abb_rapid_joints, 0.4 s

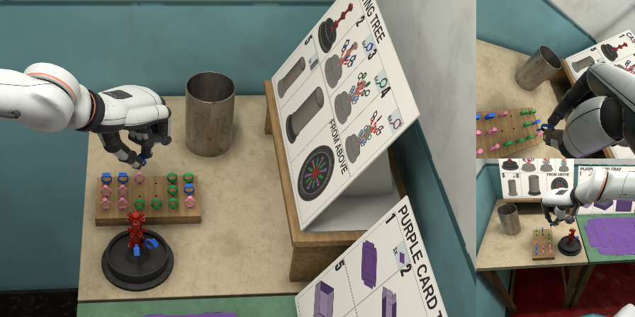R joints 6 -8 123 26 25 -59, 610 0 179, 21 -8 -97, 93 31 18, 0, tips 21 53 176, 23 79 178, 10 64 89, -15 61 80, -31 59 72. Torso joints 455. Base. Camera 134 -906 1157, 44 57 -69, 83 -56 6
MoveAbsJ [6.1,-7.8,122.8,26.4,24.9,-58.9], vmax, fine, tool0;
g_MoveTo 0.0;
Set_thumb [21.4,52.9,176.0];
Set_index [22.8,79.3,178.2];
Set_middle [9.6,64.0,88.7];
Set_ring [-14.7,60.8,79.5];
Set_little [-31.2,59.4,72.2];
Set_torso [454.8];
Set_base [0.0,0.0,0.0];

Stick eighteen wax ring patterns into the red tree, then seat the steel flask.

MoveAbsJ [4.6,-13.1,125.3,-0.7,23.6,-16.4], vmax, fine, tool0;
Set_thumb [22.2,61.2,173.6];
Set_index [23.9,70.3,174.8];
Set_middle [9.5,64.1,88.7];
Set_ring [-15.1,61.3,79.2];
Set_little [-30.5,59.3,72.1];
Set_base [-0.2,-0.1,0.0];
